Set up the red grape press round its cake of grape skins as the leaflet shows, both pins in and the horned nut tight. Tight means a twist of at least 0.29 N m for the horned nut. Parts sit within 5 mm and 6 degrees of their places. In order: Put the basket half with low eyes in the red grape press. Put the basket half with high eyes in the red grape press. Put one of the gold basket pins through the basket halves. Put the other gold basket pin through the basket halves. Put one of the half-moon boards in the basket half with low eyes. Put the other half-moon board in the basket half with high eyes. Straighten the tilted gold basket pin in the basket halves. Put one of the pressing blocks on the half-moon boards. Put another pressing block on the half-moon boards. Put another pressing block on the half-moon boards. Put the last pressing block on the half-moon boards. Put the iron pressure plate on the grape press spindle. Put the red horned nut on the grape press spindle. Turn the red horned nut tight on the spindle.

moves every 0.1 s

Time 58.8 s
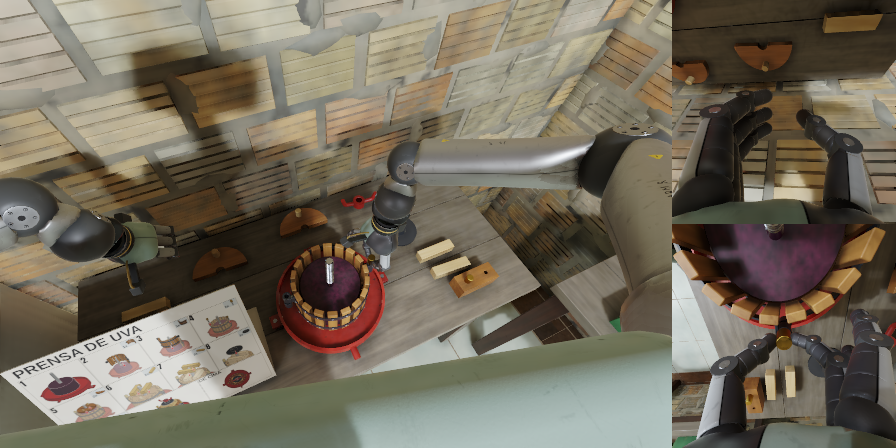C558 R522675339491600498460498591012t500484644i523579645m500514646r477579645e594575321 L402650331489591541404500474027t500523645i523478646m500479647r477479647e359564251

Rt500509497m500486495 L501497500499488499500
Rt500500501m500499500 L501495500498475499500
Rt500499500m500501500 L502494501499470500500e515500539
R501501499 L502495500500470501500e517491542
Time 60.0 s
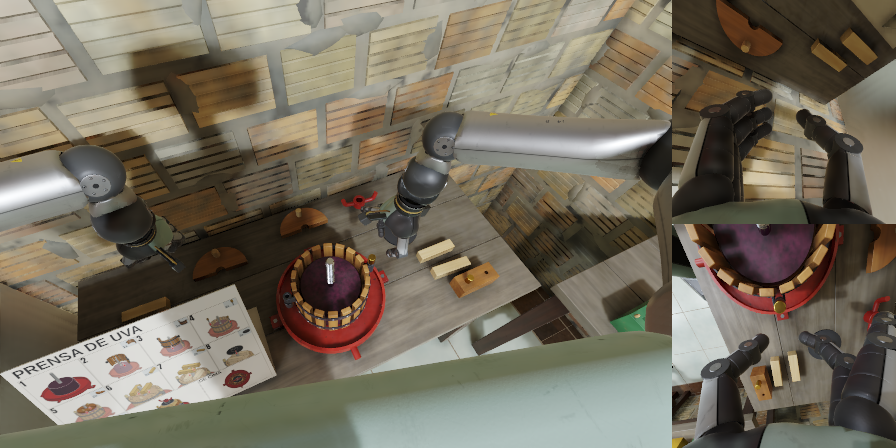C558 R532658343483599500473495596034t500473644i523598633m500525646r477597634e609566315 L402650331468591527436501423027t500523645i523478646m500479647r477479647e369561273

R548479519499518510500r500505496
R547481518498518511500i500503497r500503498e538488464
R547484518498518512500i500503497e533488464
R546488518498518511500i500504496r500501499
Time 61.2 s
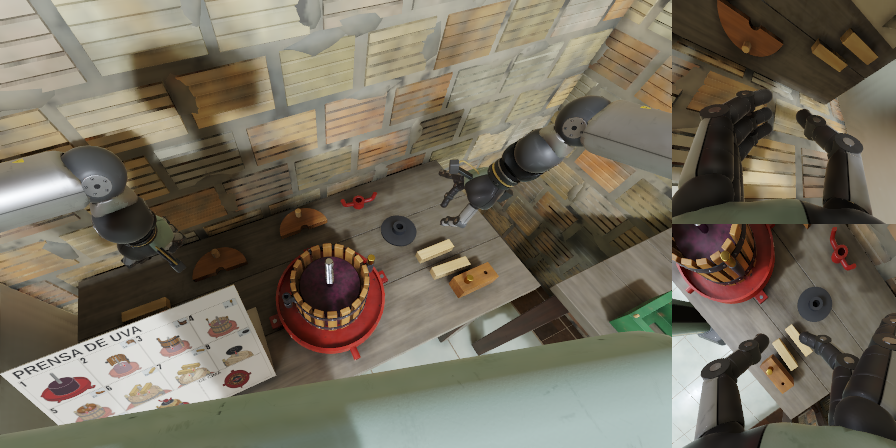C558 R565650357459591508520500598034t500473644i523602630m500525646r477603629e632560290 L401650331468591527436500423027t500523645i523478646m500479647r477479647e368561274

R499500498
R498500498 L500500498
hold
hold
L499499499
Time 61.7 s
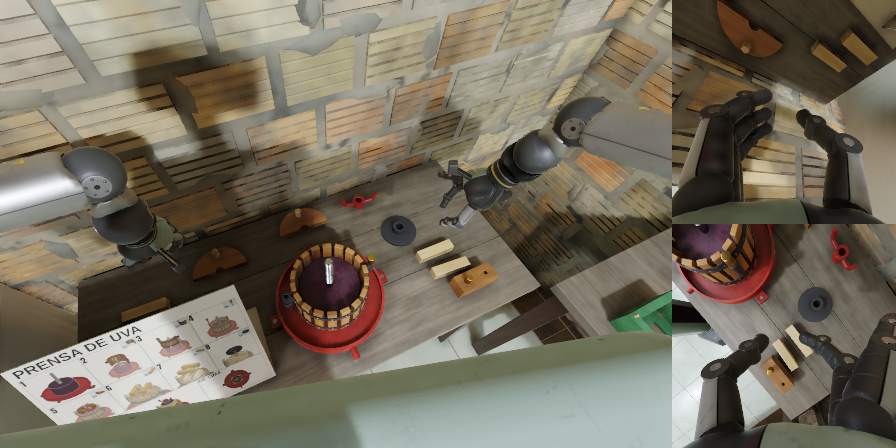C558 R565650357459591508520500598034t500473644i523602630m500525646r477603629e632560290 L401650331468591527436500423027t500523645i523478646m500479647r477479647e368561273

hold
B497502500
B487509500
L500499497500500500500 B474519501
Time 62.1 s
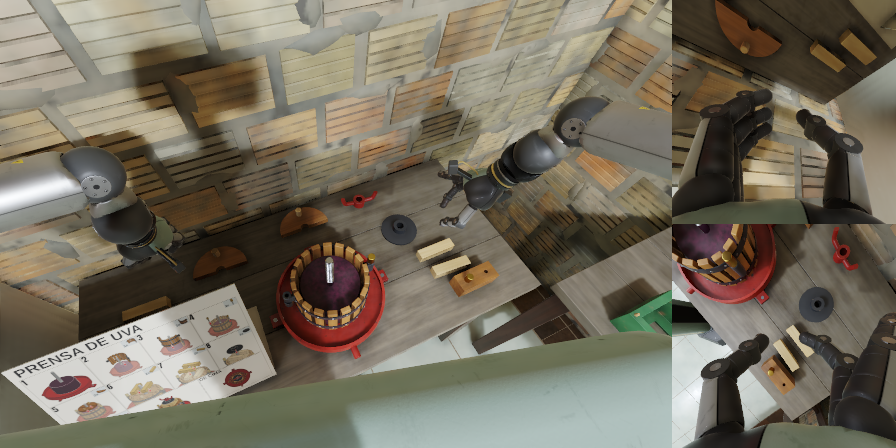C558 R564651356458591508520501598034t500473644i523602630m500525646r477603629e631560288 L401650330467591527436500423027t500523645i523478646m500479647r477479647e367561271

B464526501
L495498492 B460528501
B462526501
B471520501
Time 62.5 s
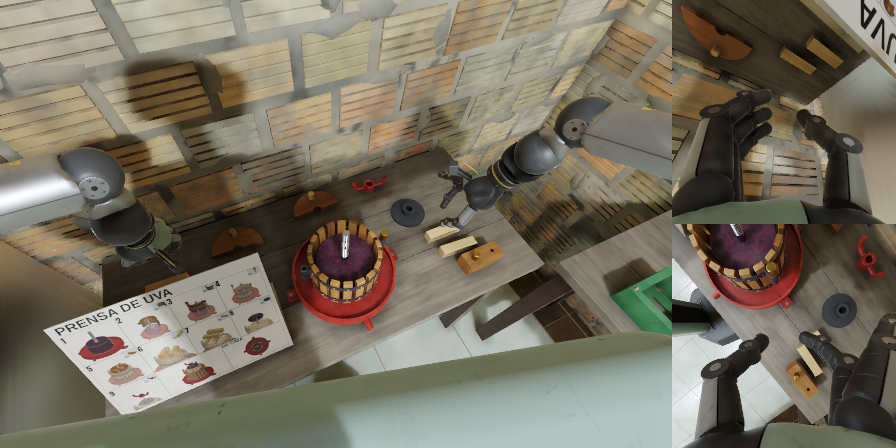C557 R565649357459591509520499598034t500473644i523602630m500525646r477603629e633560292 L401650331468591528436501423027t500523645i523478646m500479647r477479647e369561275

B485510500
hold
hold
hold
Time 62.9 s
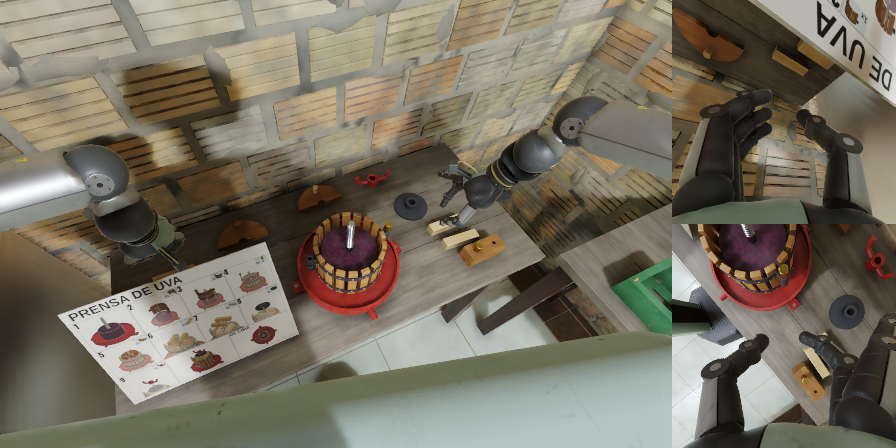C558 R565651357459591508520500598034t500473644i523602630m500525646r477603629e632560290 L402650332468591527436500423027t500523645i523478646m500479647r477479647e369561274

hold
hold
hold
hold
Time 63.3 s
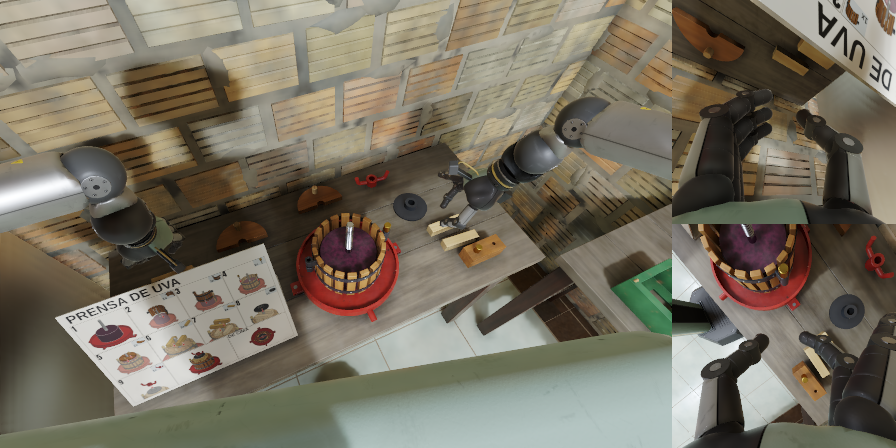C558 R565650357459591509520500598034t500473644i523602630m500525646r477603629e632560290 L401650331468591527436500423027t500523645i523478646m500479647r477479647e368561274

hold
hold
R502501500500499500500t500499500m500501500
R510504499501496497500t500495500m500505500
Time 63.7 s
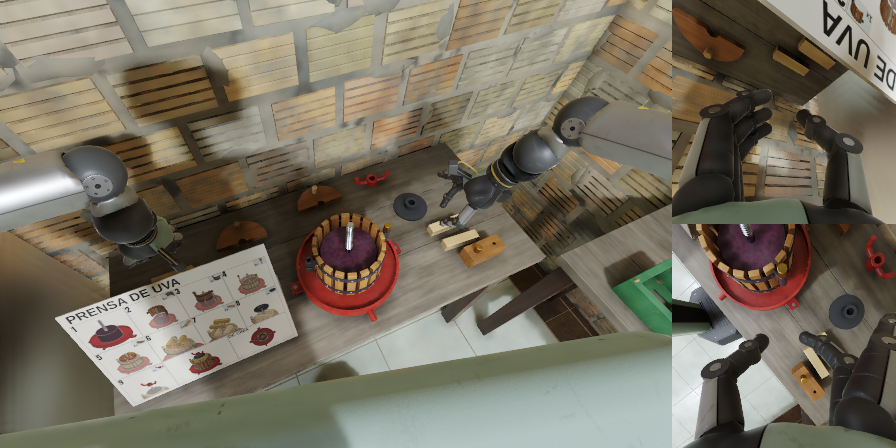C558 R565651357459591508519500598034t500473644i523602630m500525646r477603629e632560290 L401650331468591527436500423027t500523645i523478646m500479647r477479647e368561273

R520510499502491494500
R529518501503487491500
R536523503503485490500
R539527504502483489500
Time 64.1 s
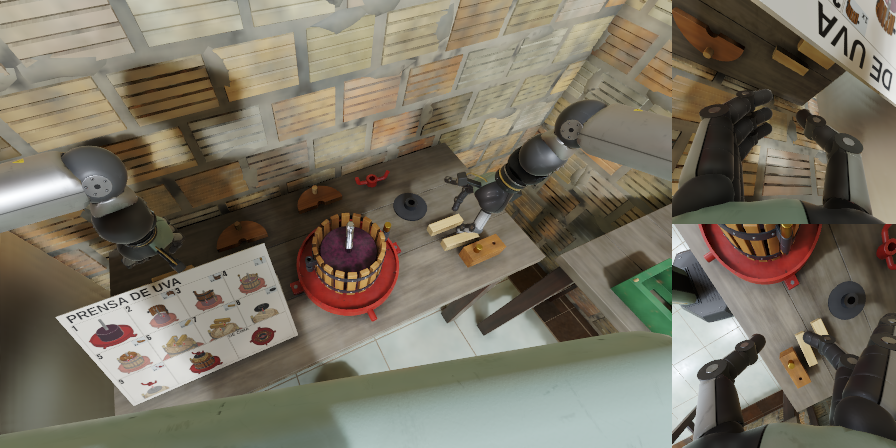C558 R578658358468595505501495600043t500469644i523602630m500530646r477603629e631561292 L401650331468591527436500423027t500523645i523478646m500479647r477479647e368561274

R538528504501483489500
R538529503501484490500
R537530503501484490500
R534531502500485491500e485508517
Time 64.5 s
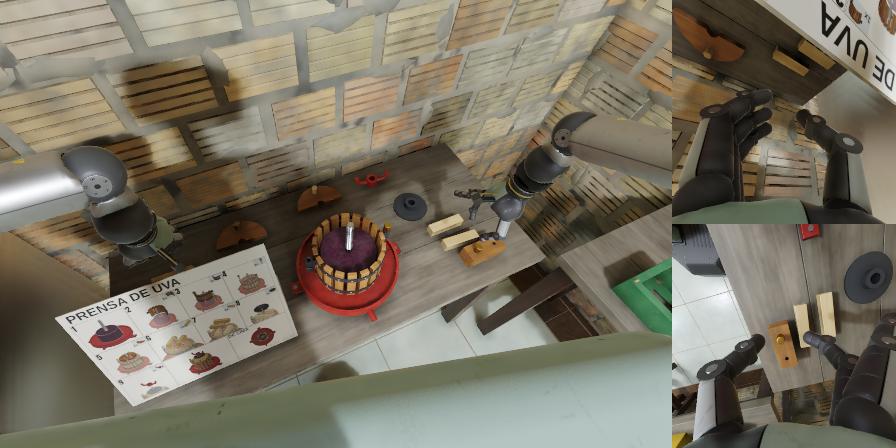C558 R594672360482598500475496597044t500468644i523602630m500530646r477603629e626565297 L401650331468591527436500423027t500523645i523478646m500479647r477479647e368561273

R531533502499487492500
R522530502500491494500
R512526500500494496500
R505514499
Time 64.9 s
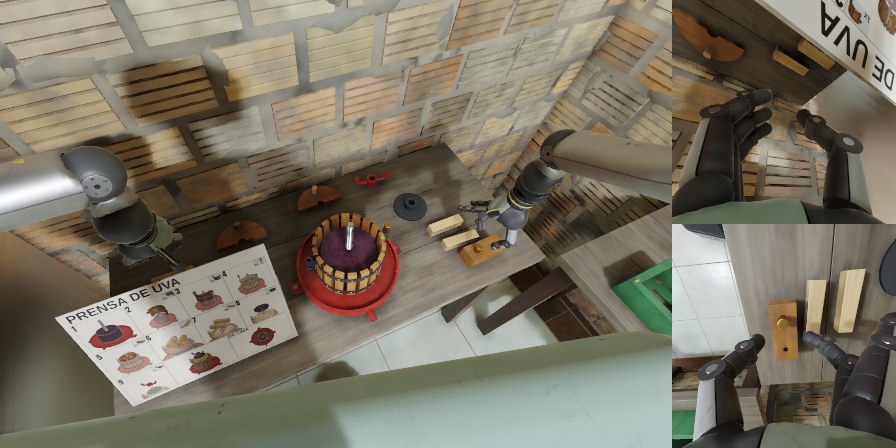C558 R605685361491600496461500592044t500468644i523602630m500530646r477603629e620570303 L401650331468591527436500423027t500523645i523478646m500479647r477479647e368561273

hold
R500499498
hold
R499501499t500501500m500499500
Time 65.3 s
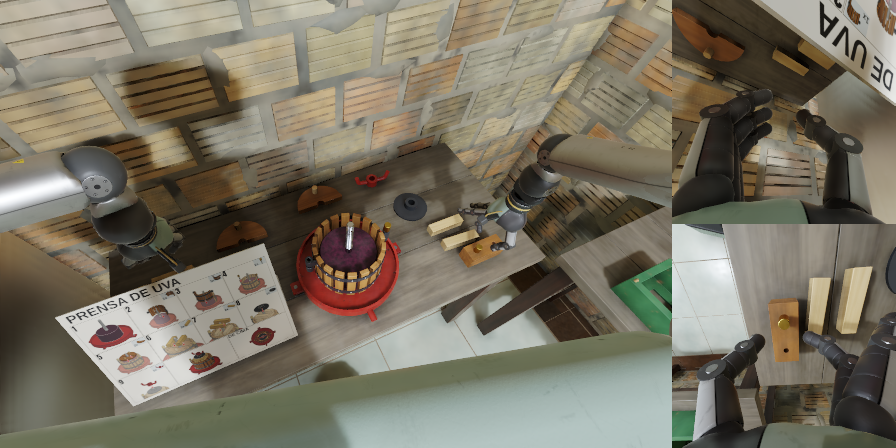C558 R605687361492600496460500592044t500468644i523602630m500530646r477603629e620571303 L401650331468591527436500423027t500523645i523478646m500479647r477479647e368561274

R498511499t500504500m500495500
R498521498
R498523498t500504500m500496500
R499520498500501499500t500504500m500496500
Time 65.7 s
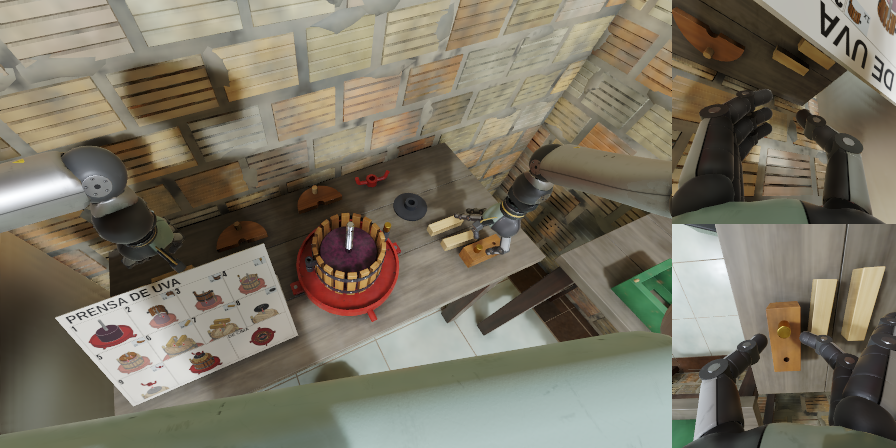C558 R605694360491600496460500592036t500472644i523602630m500526646r477603629e616575305 L401650331468591527436500423027t500523645i523478646m500479647r477479647e368561273

R499516499t500504500m500496500
R500512499t500504500m500496500
R500506499501500500500t500504500m500496500
R499501498m500496500
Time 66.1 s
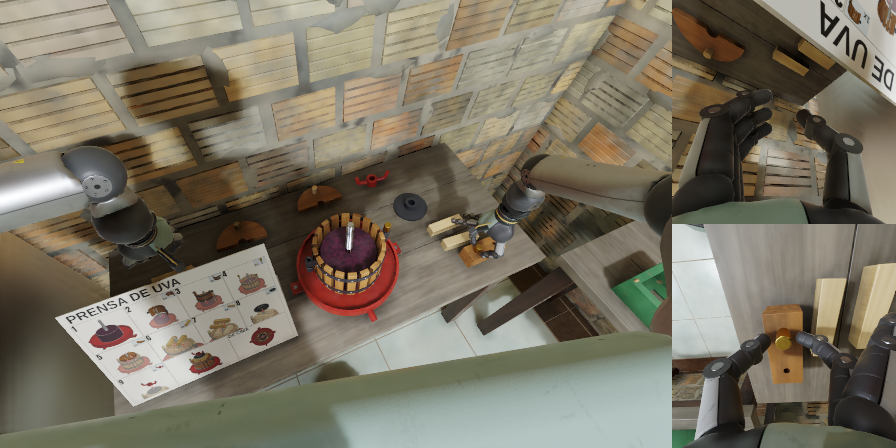C558 R605700360492600496461500592027t500476644i523602630m500521646r477603629e613579306 L401650331468591527436500423027t500523645i523478646m500479647r477479647e368561273

Rt500504500m500496500
Rm500496500
Rt500504500m500496500
Rm500496500
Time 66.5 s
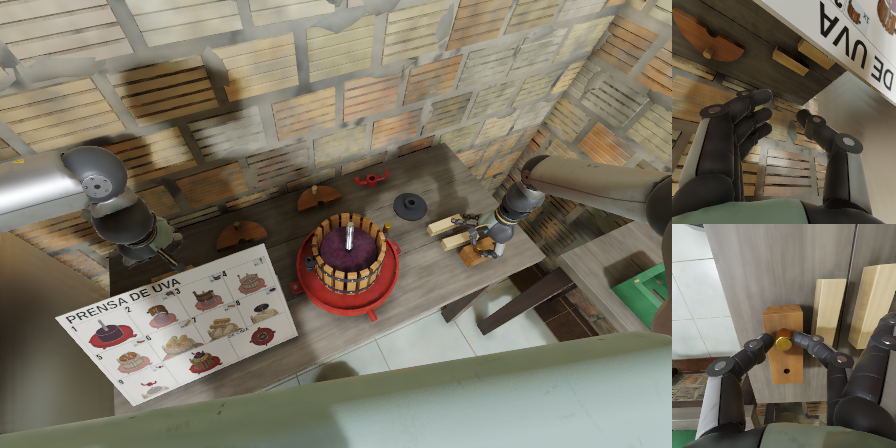C558 R604700360492600497461500592019t500480644i523602630m500517646r477603629e614579306 L401650331468591527436500423027t500523645i523478646m500479647r477479647e368561273

Rt500503500m500496500
Rt500503500m500499500
Rt500502500m500495499
Rt500508497i500498501m500486494r500495504
Rt500513494i500495504m500477489r500494505
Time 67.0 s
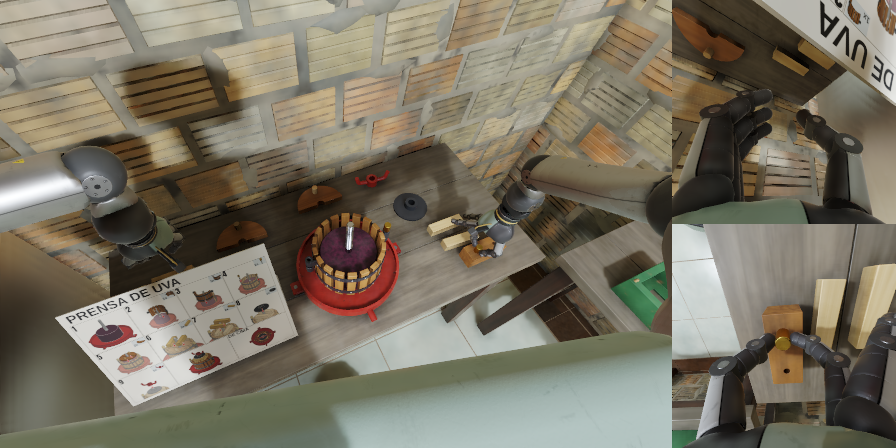C558 R604700360492600497461500592014t500482644i523599632m500514646r477600631e614579306 L401650331468591527436500423027t500523645i523478646m500479647r477479647e368561273

Rt500516493i500493506m500476488r500494505
R500498499t500516493i500494504m500475488r500494505
R500490499i500496503r500494505
R499480499t500517493i500497502m500475487r500493505
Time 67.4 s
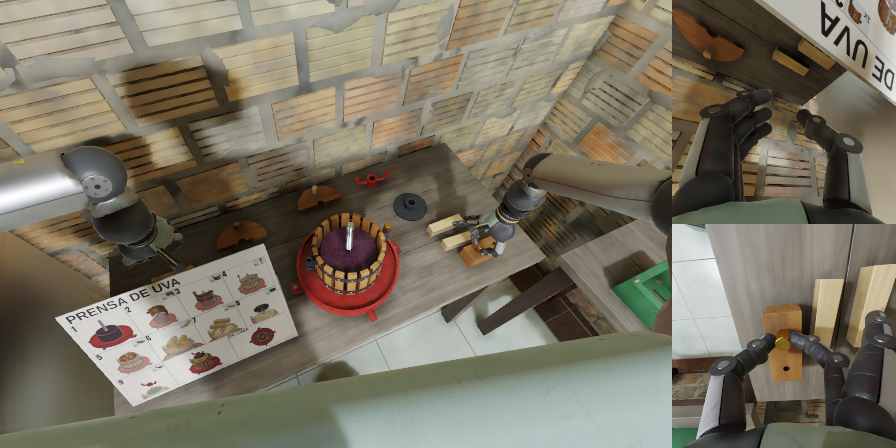C558 R604698360492600497461500592012t500483644i523592638m500513646r477594637e614578305 L401650331468591527436500423027t500523645i523478646m500479647r477479647e368561273

R498469498i500495503m500474487r500493504e512480496
R494462495i500497502r500494504e515477494
R480465488i500497502r500494504e514481492
R465473481i500496502r500493504e510487494
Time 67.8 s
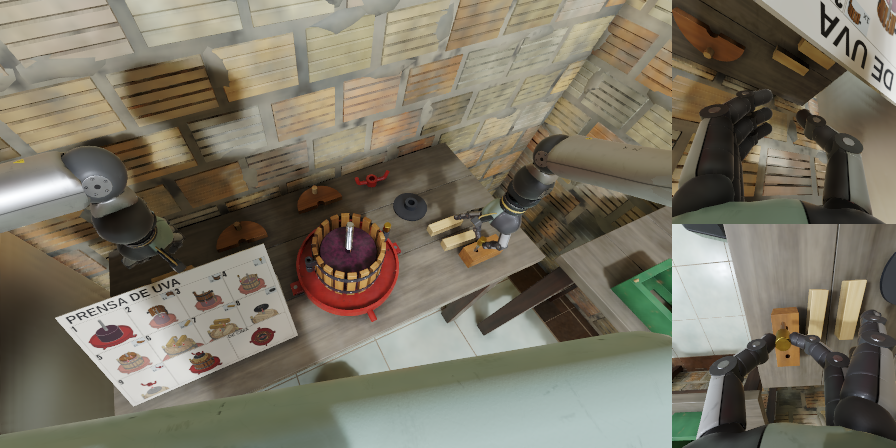C558 R598684357492600497461500592012t500483644i523588641m500513646r477586642e621569302 L401650331468591527436500423027t500523645i523478646m500479647r477479647e368561274

R458476478i500498501r500497502
R457476478i500498501
R457476478i500497501r500499500
R458477477499500501500r500500499
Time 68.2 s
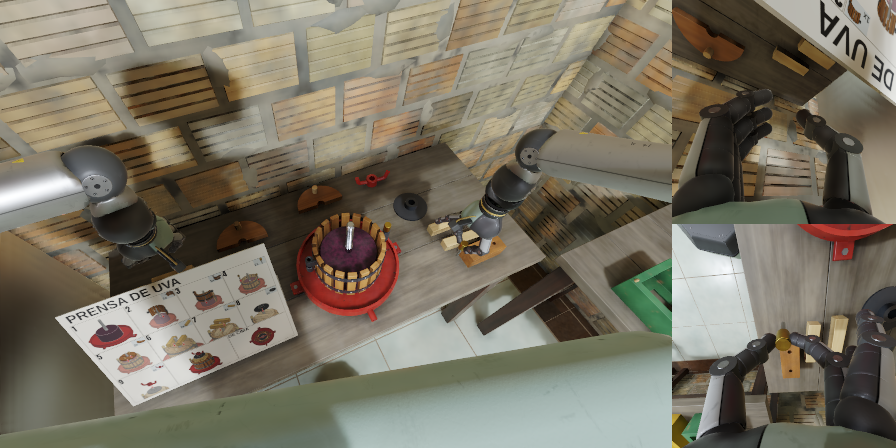C558 R580673348493600497461500592012t500483644i523583643m500513646r477582643e625565299 L401650331468591527436500423027t500523645i523478646m500479647r477479647e368561274

R458477477
R458477478i500496502r500498501
R456477480i500496502r500495502e489496514
R455477482e485495518
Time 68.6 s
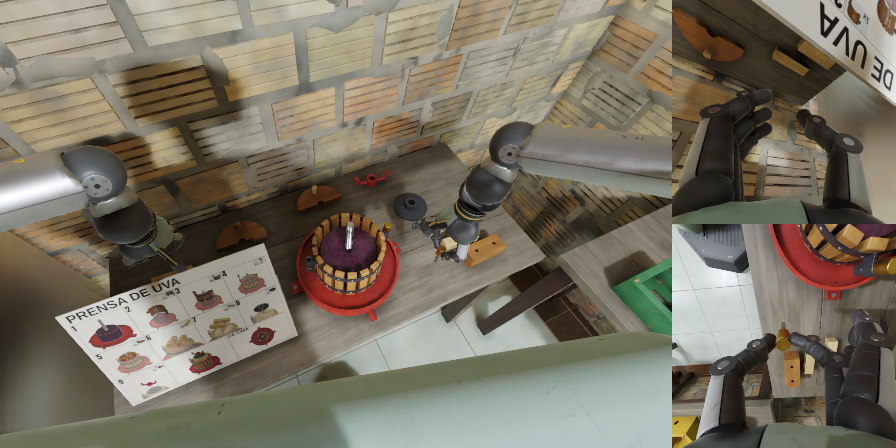C558 R561663339492600497461500592012t500483644i523579645m500513646r477580644e623564302 L401650331468591527436500423027t500523645i523478646m500479647r477479647e368561274

R456477486
R454476489
R453476493e471493528
R453476495e465480532
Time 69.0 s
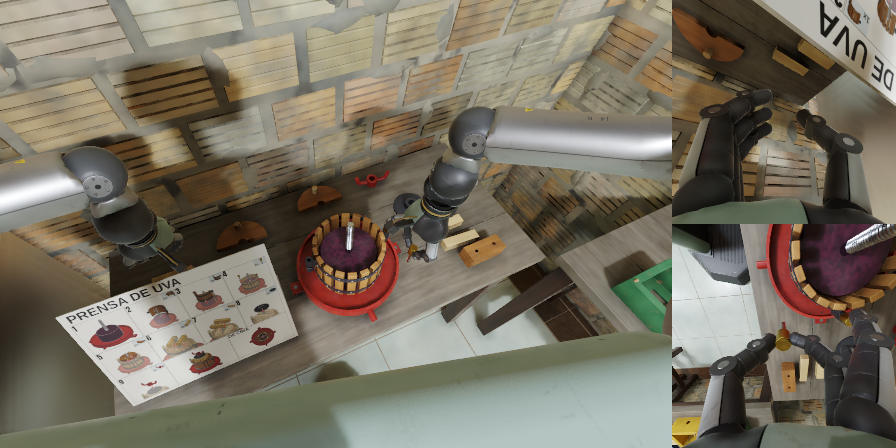C558 R541654335492600497461500592012t500483644i523578645m500513646r477578645e614562311 L401650331468591527436500423027t500523645i523478646m500479647r477479647e368561274

R453476498e462477531
R454476501e460477528
R455477503e458477525 Le501501501
R454477505500499500500e456479522
